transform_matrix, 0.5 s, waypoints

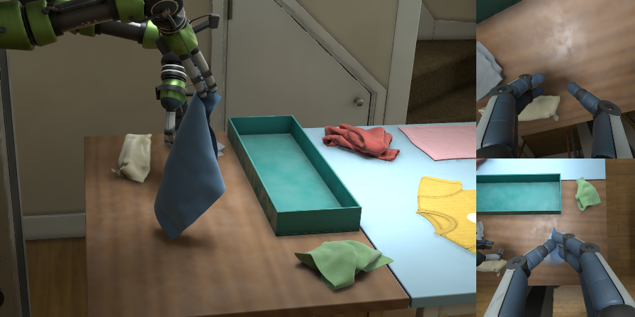R 337 -146 333, 46 1 -89, 8 -100 3, 0, tips 0 -7 146, 12 3 148, -12 3 147. L 313 108 123, 10 0 -99, -42 -91 -5, 34, tips 0 26 145, 12 -25 147, -12 -25 147. Base. Camera 127 -1543 788, 18 90 -39, 98 -18 4
right matrix: 0.886 0.081 0.456 0.337 0.088 -0.996 0.007 -0.146 0.455 0.034 -0.890 0.333; gripper: 0.000; thumb: 0.000 -0.007 0.146; index: 0.012 0.003 0.148; middle: -0.012 0.003 0.147
left matrix: 0.901 -0.420 0.104 0.313 -0.423 -0.906 0.003 0.108 0.093 -0.046 -0.995 0.123; gripper: 0.034; thumb: 0.000 0.026 0.145; index: 0.012 -0.025 0.147; middle: -0.012 -0.025 0.147
base: 0.000 0.000 0.000

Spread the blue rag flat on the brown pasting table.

right thumb: 0.000 0.008 0.138; index: 0.012 -0.010 0.141; middle: -0.012 -0.010 0.141
left matrix: 0.902 -0.420 0.103 0.313 -0.423 -0.906 0.003 0.108 0.093 -0.046 -0.995 0.123; index: 0.012 -0.026 0.147; middle: -0.012 -0.026 0.147
